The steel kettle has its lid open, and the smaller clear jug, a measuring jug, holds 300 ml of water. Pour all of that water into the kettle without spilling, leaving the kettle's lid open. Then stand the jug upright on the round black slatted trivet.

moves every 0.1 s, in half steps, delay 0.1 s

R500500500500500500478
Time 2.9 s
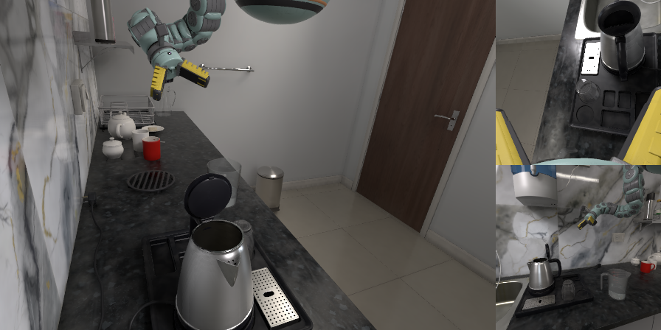C523 R463526420557564449423520439087e432500488

R512506494497496504500
R532514483492492511500
R552522475486486516500
R564526471482484521500
R567524472477482525500e525512469
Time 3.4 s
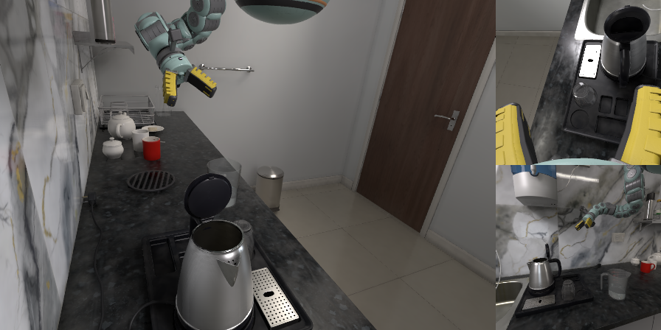C523 R473530415556565448428507431068e434500482

R565522478474482527500e527512475
R557520484473482525500
R551516489470484525500e525514492
R545512495470484525500e527518500
R540510499470484525500
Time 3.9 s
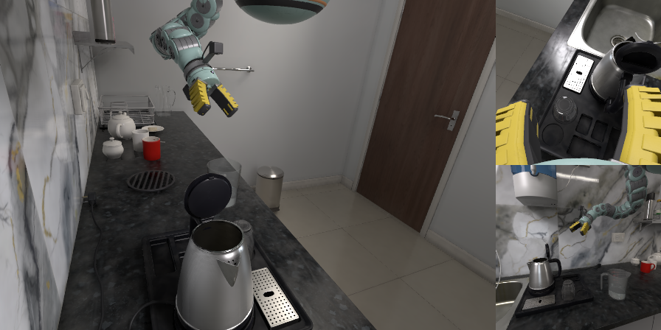C523 R487534411550563441441474423066e440504478

R533508503469484523500
R530506505468482521500
R525504509471482522500
R523504513470482520500
R520504517470480520500
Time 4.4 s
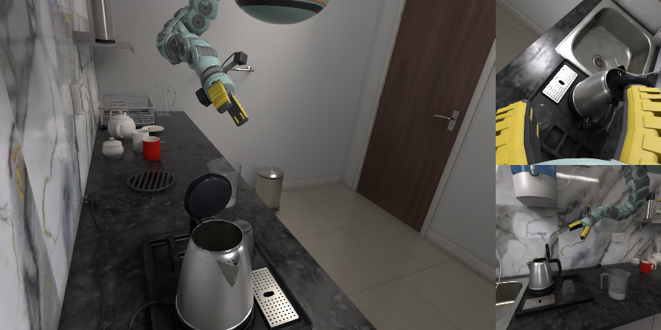C523 R495536413548556432461444427066e444507481

R515502517470480520500
R514500518472480519500
R511500521472478519500
R512498523469478518500
R510500524471478517500
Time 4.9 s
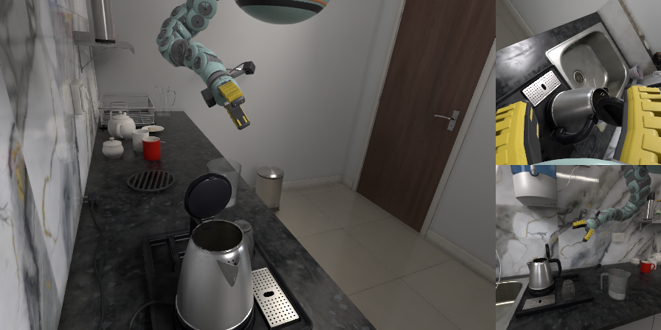C523 R499536417552546428486422440066e443508486

R509500527471478517500
R505498527471478517500
R505498527471478517500
R503500528471476517500
R501502529471476517500
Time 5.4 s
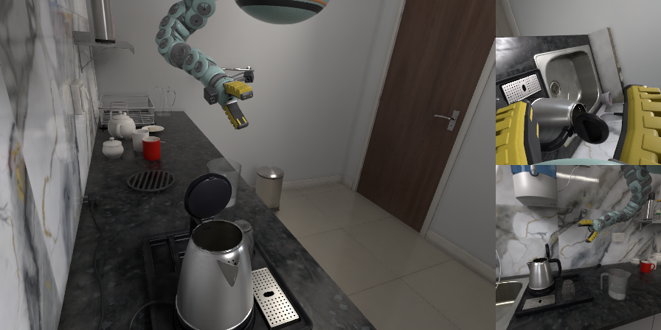C523 R501535424560536429509408462066e440508491

R500502530470476516500
R501502529472476515500
R502500530472476515500
R502500530472476515500
R500504530472476515500
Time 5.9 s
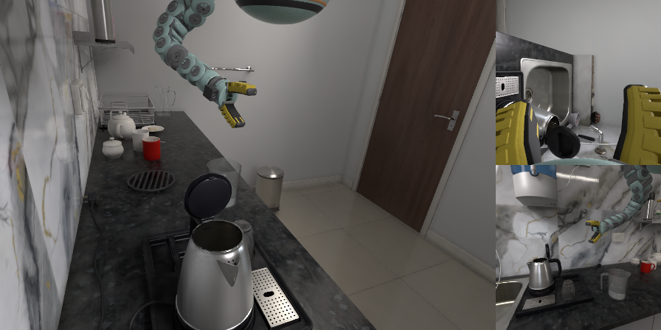C523 R501536432570527434528404490066e437508495

R500506530472474515500
R500508530472474515500
R500506530472474515500
R500508530472474515500
R499510528472476515500
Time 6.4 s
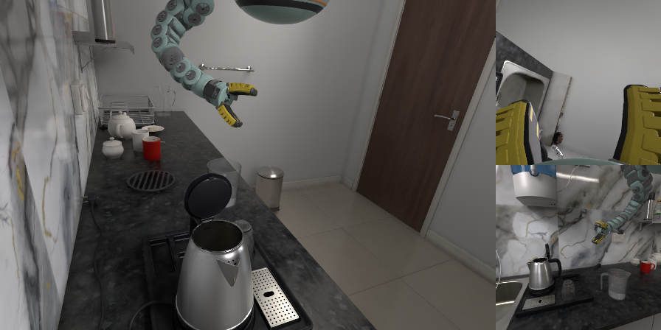C523 R500538440581522445539411522066e433508497

R500510527471474513500e495506503
R499512525472472512500e497508499
R498514526473472514500e495504494
R497514524473472514500
R499516523473472514500
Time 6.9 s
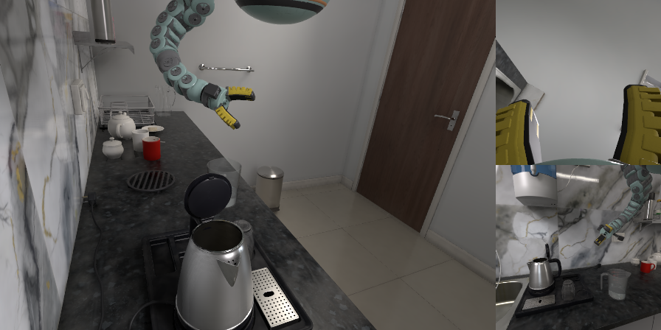C523 R500541447589520460540425552066e432509497

R500516522473472514500
R498518522473472514500
R495518521475472513500
R496518518474470511500
R498518517474470511500
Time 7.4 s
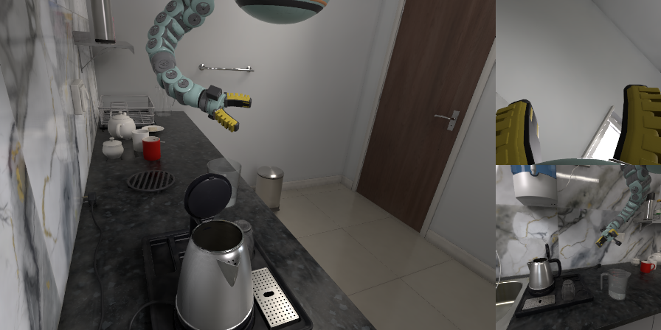C523 R499545452595523478531444577066e430509492

R497522515475470513500
R495522516475470513500
R494522514475470513500
R495522512475470513500
R495524512477468512500
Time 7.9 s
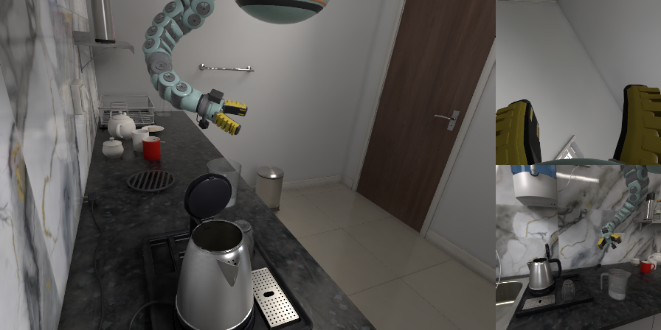C523 R498551456595532499512469594066e430510486

R495524507477468512500
R492524506477468512500
R493524508477468512500
R492524506477468512500
R495524503477468512500
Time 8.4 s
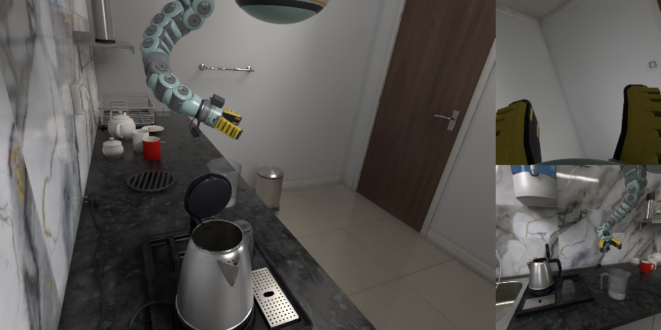C523 R496557458589542516489487599066e431510477

R494526501478468514500
R493526499478468514500
R491526500478468514500
R490524498478468514500
R492524497478468514500
